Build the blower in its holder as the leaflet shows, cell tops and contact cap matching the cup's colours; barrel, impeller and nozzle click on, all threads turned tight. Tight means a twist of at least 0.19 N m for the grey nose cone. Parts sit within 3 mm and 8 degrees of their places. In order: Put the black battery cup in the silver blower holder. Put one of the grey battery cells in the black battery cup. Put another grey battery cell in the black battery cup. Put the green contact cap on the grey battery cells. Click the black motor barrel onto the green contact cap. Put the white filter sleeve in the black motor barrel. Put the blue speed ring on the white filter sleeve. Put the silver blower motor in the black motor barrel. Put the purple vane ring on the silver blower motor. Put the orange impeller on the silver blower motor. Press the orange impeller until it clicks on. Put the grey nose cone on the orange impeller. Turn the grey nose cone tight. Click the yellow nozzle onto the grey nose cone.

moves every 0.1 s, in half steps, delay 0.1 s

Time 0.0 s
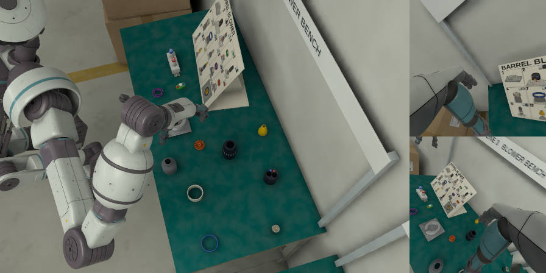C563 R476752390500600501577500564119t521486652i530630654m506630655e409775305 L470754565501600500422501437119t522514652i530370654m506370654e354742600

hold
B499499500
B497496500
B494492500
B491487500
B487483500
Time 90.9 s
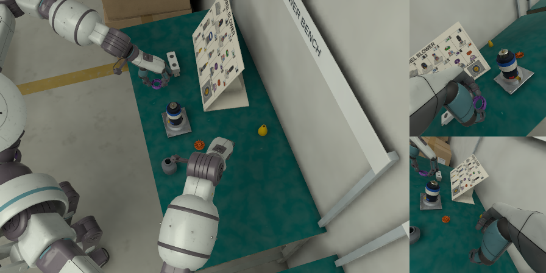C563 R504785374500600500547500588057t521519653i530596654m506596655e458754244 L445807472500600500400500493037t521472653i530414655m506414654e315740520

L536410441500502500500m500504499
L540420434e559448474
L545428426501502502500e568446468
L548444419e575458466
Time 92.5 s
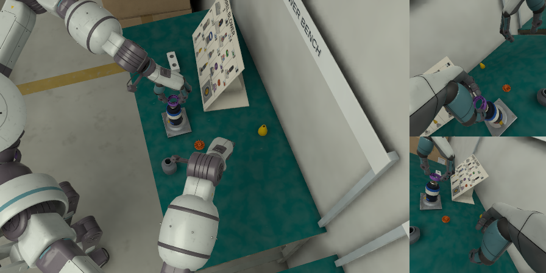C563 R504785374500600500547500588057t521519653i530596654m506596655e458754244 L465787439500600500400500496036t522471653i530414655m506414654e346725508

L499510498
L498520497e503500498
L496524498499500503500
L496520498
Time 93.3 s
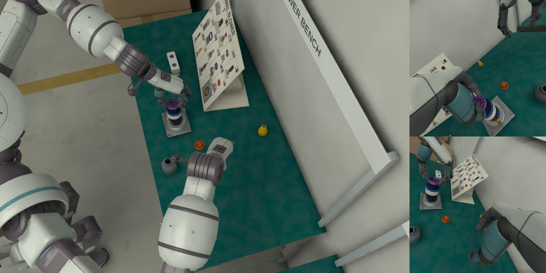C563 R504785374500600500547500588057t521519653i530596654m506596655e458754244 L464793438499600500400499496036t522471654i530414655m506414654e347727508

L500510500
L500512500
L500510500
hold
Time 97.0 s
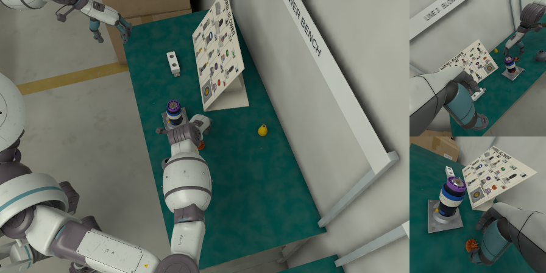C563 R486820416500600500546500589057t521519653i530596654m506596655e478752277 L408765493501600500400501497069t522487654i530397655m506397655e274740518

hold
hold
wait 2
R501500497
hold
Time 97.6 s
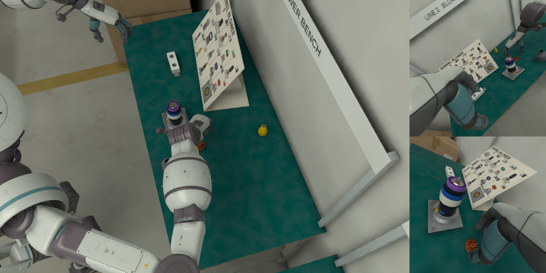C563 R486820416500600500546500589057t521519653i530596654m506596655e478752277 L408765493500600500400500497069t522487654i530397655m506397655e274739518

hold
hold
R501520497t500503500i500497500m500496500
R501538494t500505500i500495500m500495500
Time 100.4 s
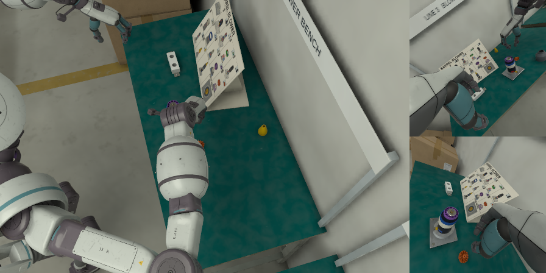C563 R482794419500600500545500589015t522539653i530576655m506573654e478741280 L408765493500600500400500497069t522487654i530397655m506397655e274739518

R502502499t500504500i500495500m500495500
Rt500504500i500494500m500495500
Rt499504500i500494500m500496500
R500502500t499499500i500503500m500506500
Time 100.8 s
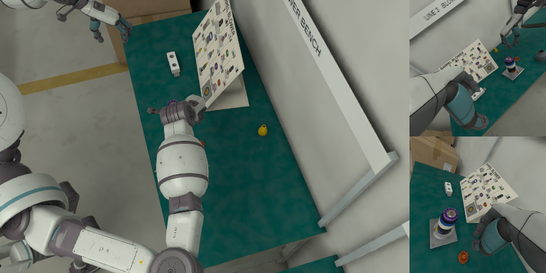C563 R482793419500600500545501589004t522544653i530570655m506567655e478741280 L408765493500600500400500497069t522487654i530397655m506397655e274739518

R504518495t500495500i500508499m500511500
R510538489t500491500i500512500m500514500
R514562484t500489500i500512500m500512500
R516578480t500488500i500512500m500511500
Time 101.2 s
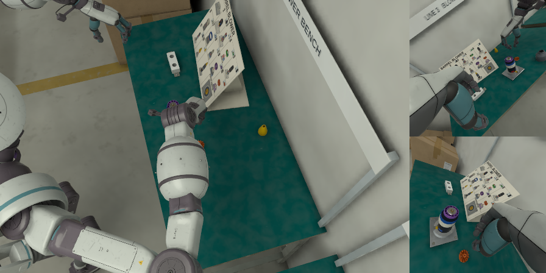C563 R483797418500600499545501589014t521541653i530575654m506576654e478742279 L408765493500600500400500497069t522487654i530397655m506397655e274739518

R514586481502502499500t500488500i500511500m500511500e499540484
R509584485t500488500i500511500m500511500
R505568492t500489500i500510500m500510500
R502546496i500507500m500507500
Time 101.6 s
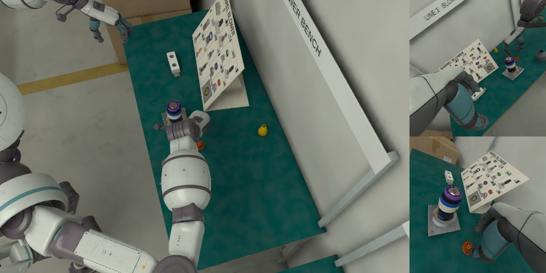C563 R486815415500600500546500589042t521527653i530589655m506590654e478749276 L408765493500600500400500497069t522487654i530397655m506397655e274739518

R502524499500500500500
R500510500
hold
hold
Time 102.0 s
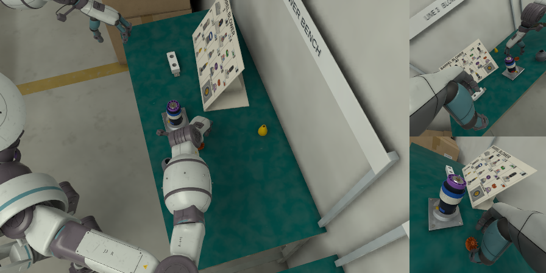C563 R486821414500600500546500589056t521520653i530596655m506596654e478751276 L408765493500600500400500497069t522487654i530397655m506397655e274739518

R500500500
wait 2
R500518500t500505500i500497500m500497500
R501536502t500506500i500495500m500495500
R501538502t500506500i500495500m500495500
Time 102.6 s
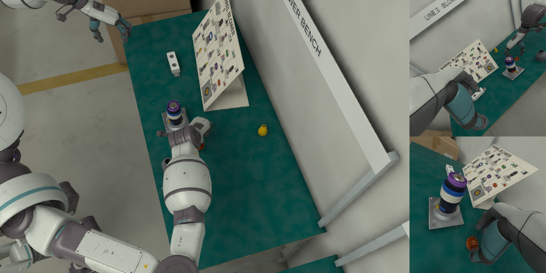C563 R486824414500600500546500589053t521522653i530595655m506595654e478751276 L408765493500600500400500497069t522487654i530397655m506397655e274739518

R499528503t500504500i500495500m500495500e503516501
R498516501t500504500i500495500m500495500
Ri500495500m500495500
Rt500504500i500495500m500495500
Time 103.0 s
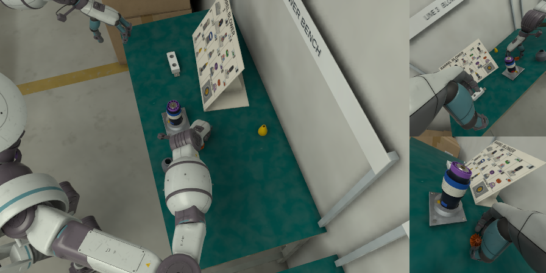C563 R486829415500600500546500589041t521527653i530589655m506589654e479754277 L408765493500600500400500497069t522487654i530397655m506397655e274740518

Rt500504500i500495500m500495500
Rt500504500i500495500m500495500
Rt500499500i500494500m500499500
Rt500499500i500497500m500501500
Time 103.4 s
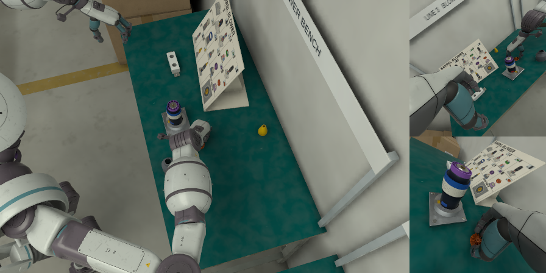C563 R486829415500600500546500589034t522530653i530585655m506584655e479754277 L408765493500600500400500497069t522487654i530397655m506397655e274740518

Rt500506499i500496499m500498499
Rt501512498i500494498m500496499
Rt501516497i500492498m500495499
Rt501512498i500493498
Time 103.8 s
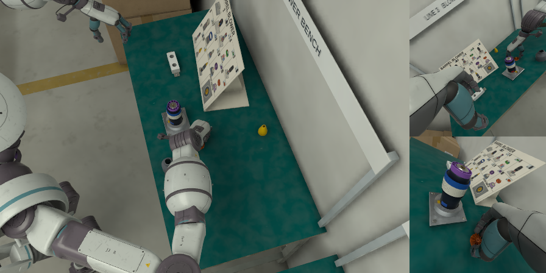C563 R486829415500600500546500589032t522531653i530583655m506584654e479754277 L408765493500600500400500497069t522487654i530397655m506397655e274740518

Rt501509498i500494498m500497499
R500500500t501511497i499493498m500496498
R500496500t500509498i499495499m501497499
R500490500
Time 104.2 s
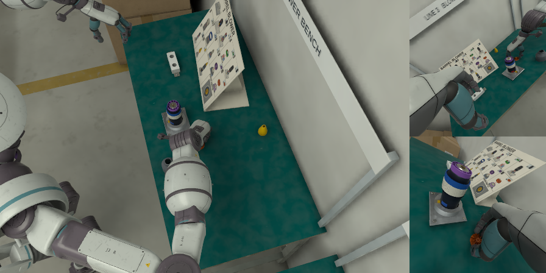C563 R486829415500600500546500589032t522531653i530583654m505583654e479754277 L408765493500600500400500497069t522487654i530397655m506397655e274740518

R500472500
R501454502
R499428503
R496408505e496472498
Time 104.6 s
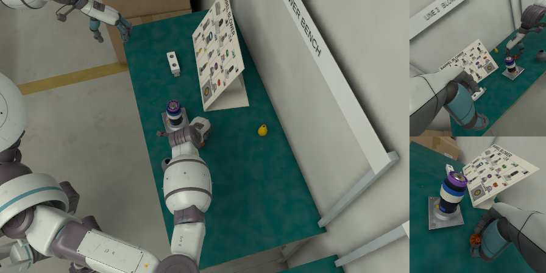C563 R486821415500600500546500589032t522531653i530583655m506584655e478752277 L408765493500600500400500497069t522487654i530397655m506397655e274740518

R490398511i500494499m500496499e498468504
R488400515t501510498i500493498e500462514
R482402524i500494499e502460522
R475404531500498500500t500509499e503458531
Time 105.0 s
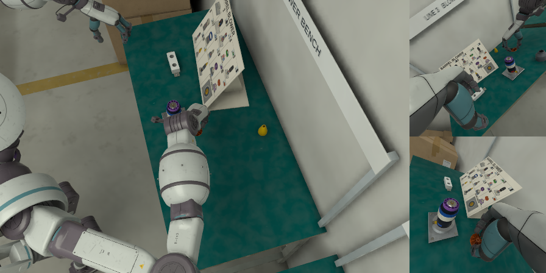C563 R484800417500600500546500589032t522531653i530583655m506583655e477745277 L408765493500600500400500497069t522487654i530397655m506397655e274739518

R464414540t500510498e505454542
R456424550t500509499e509456554
R446446561t500509498m500497499e511458569
R439470568e511462576
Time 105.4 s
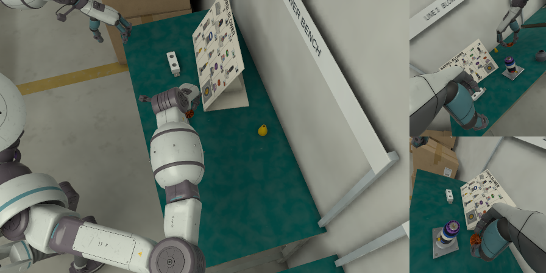C563 R475782426500600500545500589032t521531653i530583655m506583655e479735286 L408765493500600500400500497069t522487654i530397655m506397655e274739518

R440500565500498500500e510474572
R449524554t501510498i500494498m500496499e509488563
R469534534t501511497i500493498e508502542
R485534514t501510498i500494499
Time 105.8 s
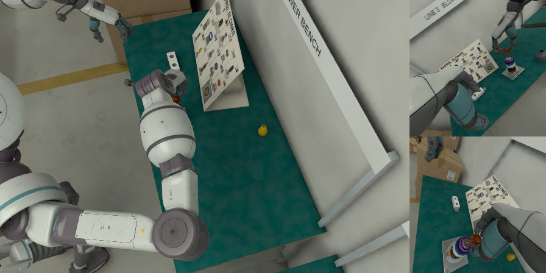C563 R464783439500600500545500590032t522531653i530583655m505583655e481729301 L408765493500600500400500497069t522487654i530397655m506397655e274739518

R495524503
R498512501t500508499i499495499m501497499
hold
Rt500509498
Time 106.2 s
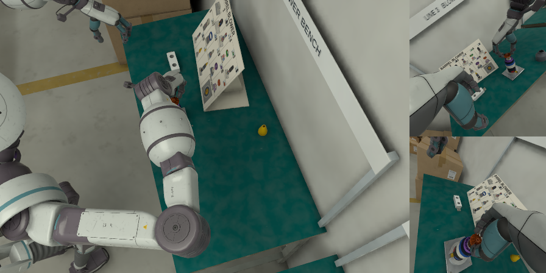C563 R463788440500600500545500589032t522531653i530583655m506583655e482731304 L408765493500600500400500497069t522487654i530397655m506397655e274739518

hold
hold
R496508498
R493514497498500501500
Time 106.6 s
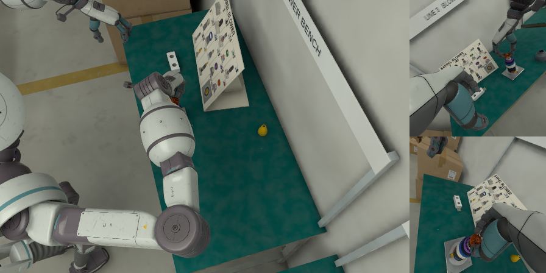C563 R463788440500600500545500590032t522531653i530583655m506583655e482731304 L408765493500600500400500497069t522487654i530397655m506397655e274739518

R494514499
R498510501
R500508500
R500508500
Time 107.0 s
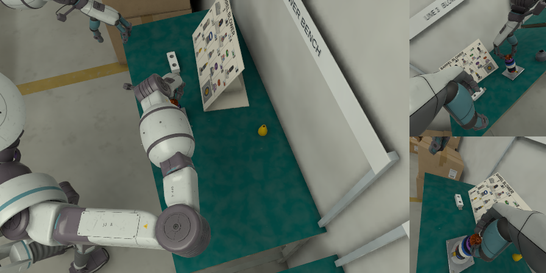C563 R462790440500600499545501590032t522531653i530583655m506583655e482731304 L408765493500600500400500497069t522487654i530397655m506397655e274739518

R500508500
R500506500
R500504500
hold
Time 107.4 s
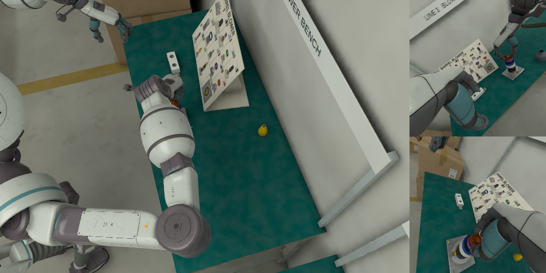C563 R462792440500600499545501590032t522531653i530583655m506583655e482732304 L408765493500600500400500497069t522487654i530397655m506397655e274739518

R500502500
hold
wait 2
Rt500504499i500497499m500498499
Rt500501500i500499500m500499500
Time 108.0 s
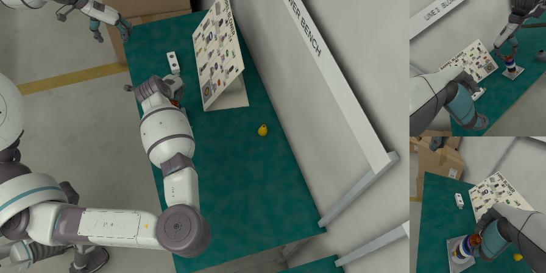C563 R462792440500600499545501590032t522531653i530583655m506583655e482732304 L408765493500600500400500497069t522487654i530397655m506397655e274739518

Rt500499500i500501500m500501500
hold
Rt500499500i500502500m500502500
Rm500502500
Rt500497500i500504500m500504500
R500498500i500503500m500503500
R500490500t500499500i500503500
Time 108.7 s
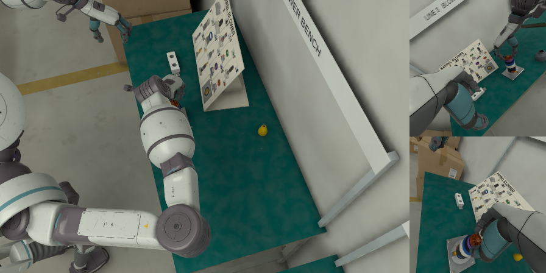C563 R462792440500600499545501590038t521528653i530586655m506587655e482732304 L408765493500600500400500497069t522487654i530397655m506397655e274739518

R500480500i500501500
R500476496t500501500
R498478494502500499500e499502491
R500488496e500504496
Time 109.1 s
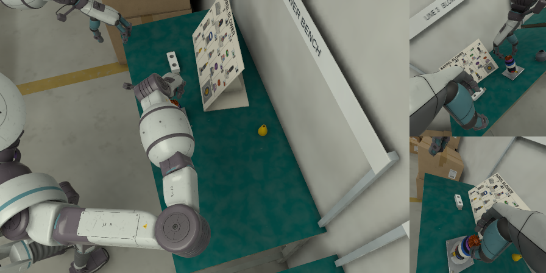C563 R462789439500600499545501590041t521527653i530589655m506588655e482730304 L408765493500600500400500497069t522487654i530397655m506397655e274739518

hold
hold
hold
Rt500502500i500497500m500498500
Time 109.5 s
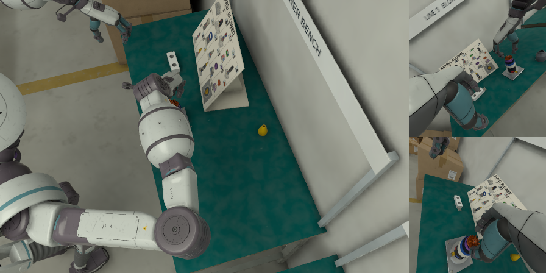C563 R462787439500600500545500590041t521527653i530589655m506588655e482731303 L408765493500600500400500497069t522487654i530397655m506397655e274739518

Rt500506500i500493500m500494500
Rt500509500i500490500m500491500
Rt500511500i500489500m500489500
Rt500511500i500493500m500489500
Rt500504500i500493500m500494500
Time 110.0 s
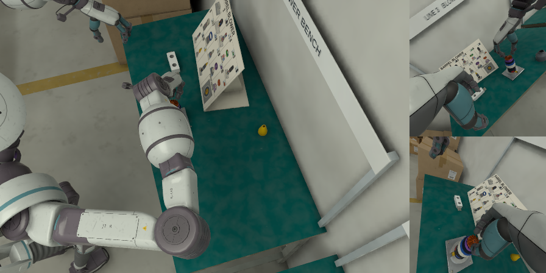C563 R462787439500600500545500590023t521536653i530579655m506580655e482731303 L408765493500600500400500497069t522487654i530397655m506397655e274739518

Rt500504500m500496500
Rt500502499i500496499m500498499
Rt500507498i500495498m500497499
Rt500502500i500500499m500499500
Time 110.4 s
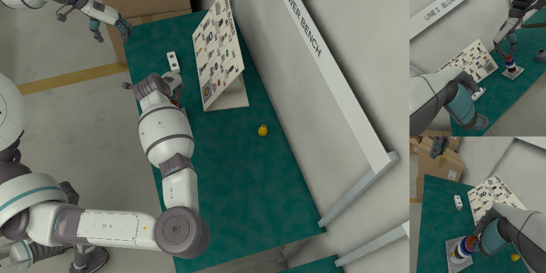C563 R462787439500600500545500590010t522542653i530572655m506573655e482731303 L408765493500600500400500497069t522487654i530397655m506397655e274739518

Ri500502500
R500502500m500501500
R500510500i500501501
R500518500
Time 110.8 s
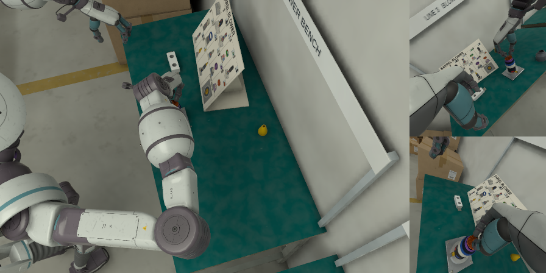C563 R462787439500600500545500590007t522544653i530572654m506572655e482731303 L408765493500600500400500497069t522487654i530397655m506397655e274739518

R500522500
R500520500
R499516498
hold
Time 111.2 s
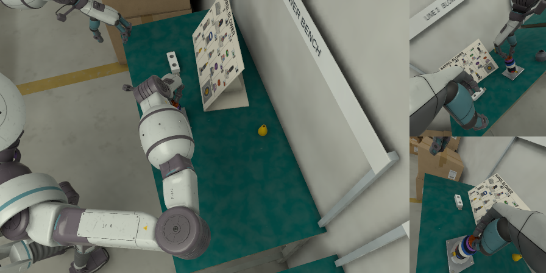C563 R461790439500600501545499590008t521544653i530572655m506572654e482732303 L408765493500600500400500497069t522487654i530397655m506397655e274739518

R502516499
hold
Rm500501501
Ri500501500
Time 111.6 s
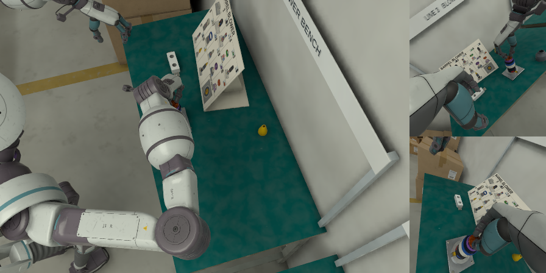C563 R461790439500600501545499590008t521543653i530572655m506572654e482732303 L408765493500600500400500497069t522487654i530397655m506397655e274739518

hold
R502518499
R502520499
Rm500502502
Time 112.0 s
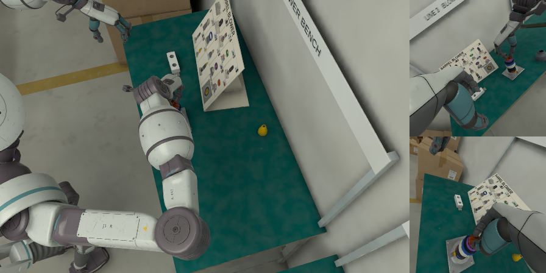C563 R461790439500600501545499589008t521543654i530572654m506571654e482732303 L407765493500600500400500497069t522487654i530397655m506397655e274739518

Rt500501499
hold
Rt500502499
Ri500502501
Rm500503502
Rt501500500i500505501m500506502
R502508499t500496500i500509501m500511502
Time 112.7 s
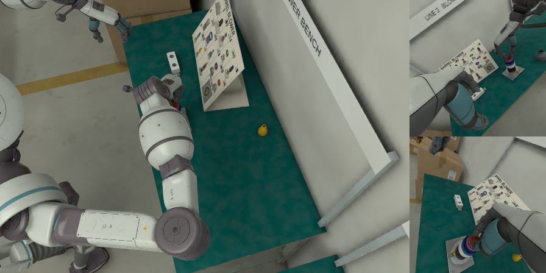C563 R462790439501600502545498589008t521543653i530571654m506571654e482732303 L407765493500600500400500497069t522487654i530397655m506397655e274739518

R501494497t500491500i500514501m500516502
R500476496t500486500i500518500m500518501e497492499
R500462488498498501500t500487500i500514499m500515499e495490489
R496460460498496501500t500488500m500508499e490492459
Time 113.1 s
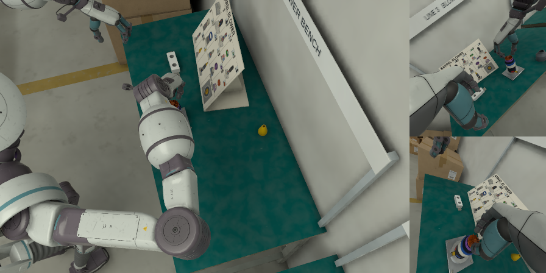C563 R462787438500600500544500590035t521533653i530588655m506589655e482731302 L408765493500600500400500497069t522487654i530397655m506397655e274739518

R493468431500494500500t500490500i500506500m500506499e485504429
R493484407500492500500t500489500i500507500m500506500e481520408
R492502396500492500500t500489500i500509500m500508500e476532392
R491518394498490501500t500488500i500510500m500510500e471540388
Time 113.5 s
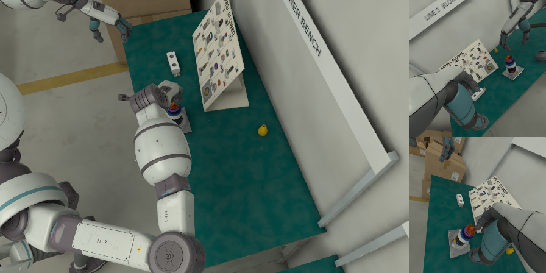C563 R460782423500600500540500592058t521519653i530597654m506598654e479732289 L408765493500600500400500497069t522487654i530397655m506397655e274739518

R491528397498488501500t500490500i500510500m500509500e465548390
R491542401498488501500e460554397
R491556408498490501500m500503500
R492570422498492501500
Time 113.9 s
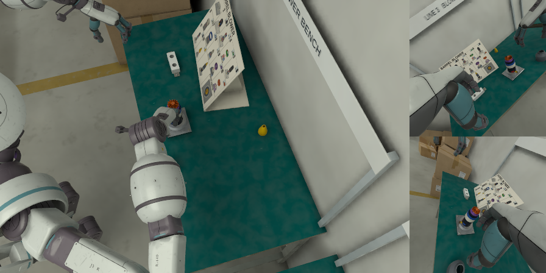C563 R458789401501600501532499595079t521508653i530608654m506608655e471742265 L408765493500600500400500497069t522487654i530397655m506397655e274739518

R494578439498492501500
R497570466
R499552487498498501500
R499532498
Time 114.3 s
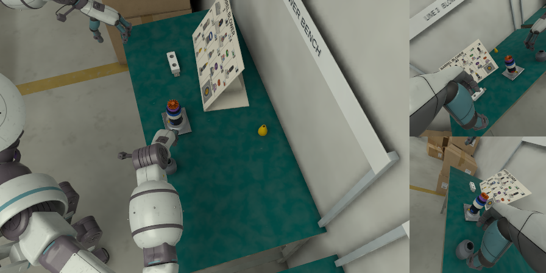C563 R457804390500600500528500596080t521508653i530609654m506608654e463752250 L408765493500600500400500497069t522487654i530397655m506397655e274739518

hold
R500502500
hold
R500502500
hold
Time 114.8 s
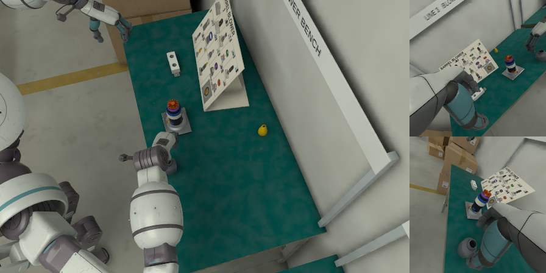C563 R457807390500600500528500596080t521508653i530609654m506608654e463753250 L408765493500600500400500497069t522487654i530397655m506397655e274739518

hold
hold
R502516499t500505500i500495500m500496500
R502532499t500506500i500494500m500495500
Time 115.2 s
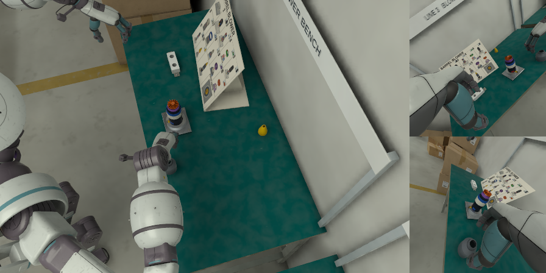C563 R457807390500600500528500596080t521508653i530609654m506608654e463753250 L408765493500600500400500497069t522487654i530397655m506397655e274739518

R502546499t500506500i500494500m500495500
R500550500t500505500i500494500m500495500
R500550500t500504500i500494500m500495500e503518501
R500548500t500504500i500495500m500495500
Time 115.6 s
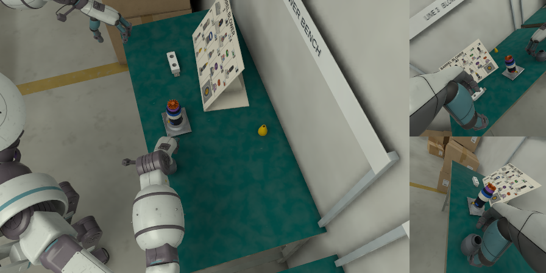C563 R458817390500600500528500596066t521515653i530601654m506602655e464755250 L408765493500600500400500497069t522487654i530397655m506397655e274739518

R500538500t500504500i500495500m500495500
R500524500t500504500i500495500m500495500
Rt500504500i500495500m500495500
Rt500504500i500496500m500495500
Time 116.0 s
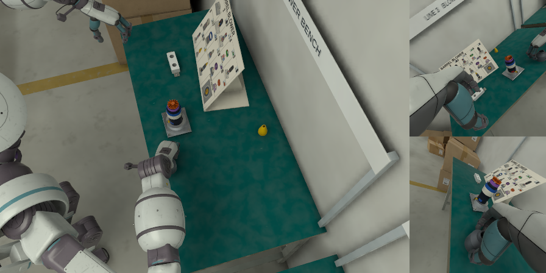C563 R458824390500600500528500596055t521519653i530594654m506596655e464757251 L408765493500600500400500497069t522487654i530397655m506397655e274740518

R500500500t500504500i500496500m500495500
Rt500504500i500496500m500495500
Rt500501500i500501500m500499500
Rt501509499i500496499m500498499
Rt501518497i500490498m500495498
Rt502524495i500485497m500492497
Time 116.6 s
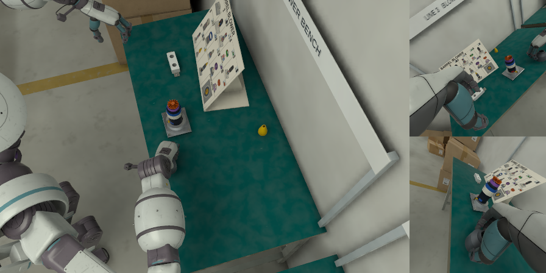C563 R458824390500600500528500596049t522522653i530591654m506591655e464757251 L408765493500600500400500497069t522487654i530397655m506397655e274740518

Rm500492498
Rt501523495i499484497m500491498
R500496500
R500490500500498500500
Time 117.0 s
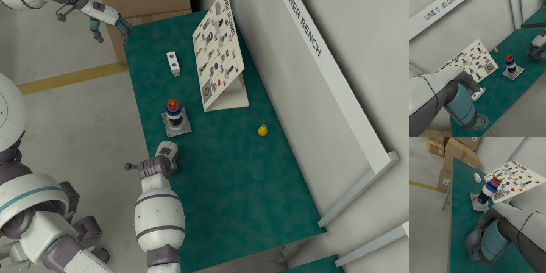C563 R458824390500600500528500596046t521524653i530590654m505591654e464757251 L408765493500600500400500497069t522487654i530397655m506397655e274740518

R499472503500494500500m501491498
R500448504500486500500
R502420511500472500500
R504402521500458500500e512476519
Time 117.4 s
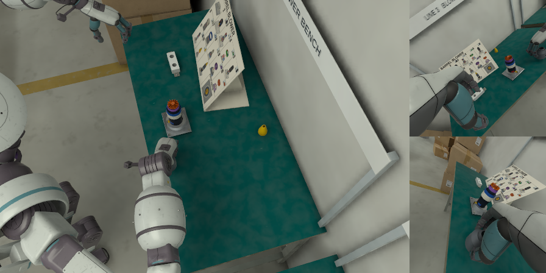C563 R458816391500600500521500598046t521524653i530590654m506591655e464756251 L408765493500600500400500497069t522487654i530397655m506397655e274740518

R505398537499448503500
R506402551499440503500
R507408567498434501500
R506416577498432501500e553454611
